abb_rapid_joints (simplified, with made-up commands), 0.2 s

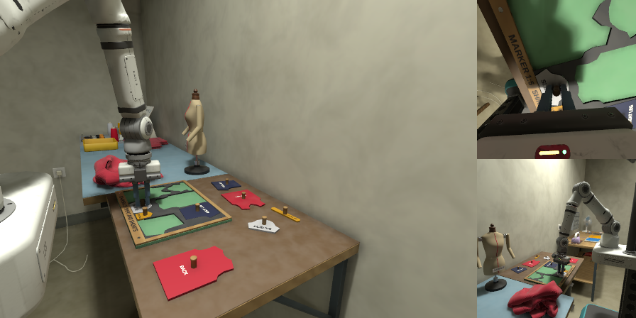R joints -47 46 120 0 14 -33, 359 323 28, 0 0 -100, 99 -17 0, 17. Torso joints 578. Base. Camera 228 -401 336, 53 81 -24, 84 -55 2
MoveAbsJ [-47.2,45.6,120.2,0.4,14.0,-33.3], v10, fine, tool0;
g_MoveTo 16.6;
Set_torso [578.4];
Set_base [0.0,0.0,0.0];

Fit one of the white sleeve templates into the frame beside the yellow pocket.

g_MoveTo 24.3;
Set_base [-0.2,0.0,0.0];
